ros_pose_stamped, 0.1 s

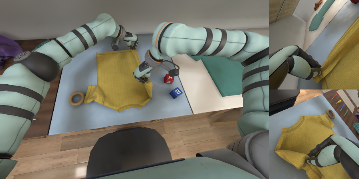R 417 -101 77, 0 -28 -96, 1 96 -28, 0, tips 12 33 105, 18 43 106, 2 40 104. L 667 -89 44, 17 -18 -97, -18 96 -21, 0, tips 12 -31 105, 18 -41 105, 4 -41 106. Base. Head -9 49. Camera 221 -13 438, 40 -10 -91, -14 -99 4
right_pose: {position: {x: 0.4167, y: -0.1008, z: 0.0766}, orientation: {x: 0.005, y: 0.990, z: -0.142, w: 0.002}}
right_gripper: {position: 0.0000}
right_thumb: {thumb_x: 0.0120, thumb_y: 0.0330, thumb_z: 0.1052}
right_index: {index_x: 0.0184, index_y: 0.0426, index_z: 0.1057}
right_middle: {middle_x: 0.0018, middle_y: 0.0403, middle_z: 0.1042}
left_pose: {position: {x: 0.6671, y: -0.0887, z: 0.0436}, orientation: {x: -0.097, y: 0.988, z: -0.097, w: 0.075}}
left_gripper: {position: 0.0000}
left_thumb: {thumb_x: 0.0124, thumb_y: -0.0311, thumb_z: 0.1047}
left_index: {index_x: 0.0180, index_y: -0.0405, index_z: 0.1050}
left_middle: {middle_x: 0.0039, middle_y: -0.0415, middle_z: 0.1057}
base: {forward: 0.0000, left: 0.0000, turn_left: 0.000}
head: {pan: -0.150, tilt: 0.849}

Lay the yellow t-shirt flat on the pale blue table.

right_pose: {position: {x: 0.4163, y: -0.0847, z: 0.0723}, orientation: {x: 0.000, y: 0.986, z: -0.168, w: 0.003}}
right_thumb: {thumb_x: 0.0164, thumb_y: 0.0638, thumb_z: 0.0895}
right_index: {index_x: 0.0150, index_y: 0.0213, index_z: 0.0946}
right_middle: {middle_x: 0.0040, middle_y: 0.0331, middle_z: 0.0999}
left_pose: {position: {x: 0.6669, y: -0.0816, z: 0.0418}, orientation: {x: -0.089, y: 0.987, z: -0.115, w: 0.073}}
left_thumb: {thumb_x: 0.0162, thumb_y: -0.0607, thumb_z: 0.0899}
left_index: {index_x: 0.0148, index_y: -0.0211, index_z: 0.0943}
left_middle: {middle_x: 0.0042, middle_y: -0.0310, middle_z: 0.0997}
base: {forward: 0.0002, left: 0.0000, turn_left: 0.000}
